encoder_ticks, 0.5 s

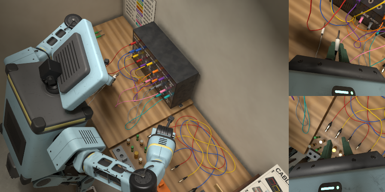R joints -23 119 31 118 102 -43 -2, 473 -305 176, 26 27 -93, 70 -71 -1, 30. L joints 117 33 -107 134 51 -98 123, 434 152 162, 56 21 -80, 33 -94 -1, 12. Torso joints 437. Base. Camera 10 -743 1519, 32 43 -84, 84 -53 5
1792,3403,2397,3388,3204,1563,2030,30,3376,2419,831,3575,2624,936,3443,12,437,0,0,2048

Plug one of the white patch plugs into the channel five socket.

1792,3404,2397,3388,3204,1563,2031,30,3364,2434,800,3456,2467,1138,3221,0,437,0,0,2048
